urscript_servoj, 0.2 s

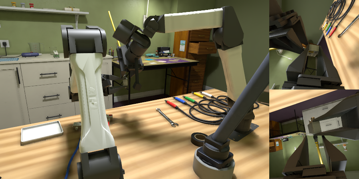R joints 53 21 76 52 137 52, 414 1 183, 80 -16 -58, 22 98 2, 39. L joints 16 31 117 -56 12 98, 399 23 160, -7 -100 -1, -17 2 -98, 27. Camera -194 421 363, 76 -58 -31, -60 -80 2
servoj([0.9248, 0.3672, 1.3269, 0.9055, 2.3966, 0.9129]) # right
rq_move(121) # right
servoj([0.2722, 0.5337, 2.0481, -0.9723, 0.2016, 1.7073]) # left
rq_move(163) # left

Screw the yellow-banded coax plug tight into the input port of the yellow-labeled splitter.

servoj([0.8884, 0.2235, 1.5234, 0.7223, 2.2669, 0.7364]) # right
servoj([0.2723, 0.5337, 2.0481, -0.9721, 0.2063, 1.7076]) # left
rq_move(197) # left
